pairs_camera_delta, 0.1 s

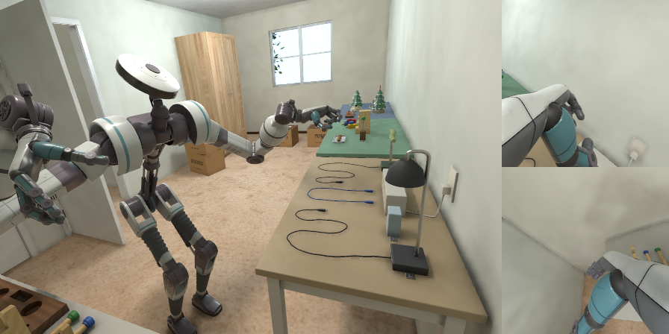R -354 36 538, 92 38 4, -27 72 -64, 119, tips 21 -14 152, 30 130 154, 6 130 155. L 391 -195 1196, 63 63 -45, -77 53 -34, 26, tips 24 -23 136, 25 -85 135, 9 -54 93. Base. Camera 609, -11 -93 -35

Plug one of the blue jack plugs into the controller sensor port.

R: position x=+0 y=+0 z=+0 | L: position x=+40 y=+35 z=+28 rotation rx=+5.8 ry=-8.8 rz=-5.7 grip=-9 thumb thumb_x=+0 thumb_y=-8 thumb_z=-3 index index_x=+0 index_y=+4 index_z=+0 middle middle_x=+0 middle_y=+0 middle_z=+0 | base forward=+0 left=+0 turn_left=+0.0
